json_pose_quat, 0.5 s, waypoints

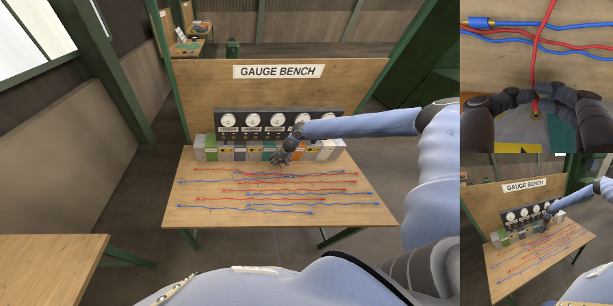R 766 -446 42, 27 -3 -96, 12 99 0, 1, tips 0 -14 159, 15 5 160, -15 14 161. Base. Camera 136 -20 882, 67 -9 -74, -14 -99 0
{"arm": {"position": [0.766, -0.446, 0.042], "rotation": [0.137, 0.061, 0.989, -0.006], "gripper": 0.001, "thumb": [0.000, -0.014, 0.159], "index": [0.015, 0.005, 0.160], "middle": [-0.015, 0.014, 0.161]}, "base": [0.000, 0.000, 0.000]}

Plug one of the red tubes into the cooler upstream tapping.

{"arm": {"position": [0.777, -0.445, 0.046], "rotation": [0.137, 0.060, 0.989, -0.007], "gripper": 0.000, "thumb": [0.000, -0.004, 0.153], "index": [0.015, -0.003, 0.155], "middle": [-0.015, 0.004, 0.156]}}
